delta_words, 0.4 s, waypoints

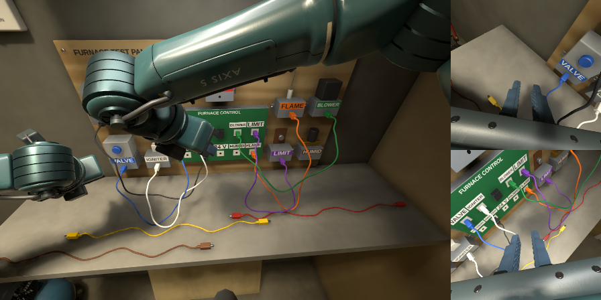R -41 218 314, 34 75 57, 86 0 -52, 20. L -354 320 316, -45 70 55, 78 1 63, 20. Base. Head 0 35. Camera 477, 0 58 81, 100 0 0

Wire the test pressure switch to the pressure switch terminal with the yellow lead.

R right 79 down 54 near 42 cw 26 tipright 1 L left 18 down 9 near 59 ccw 23 B500500500
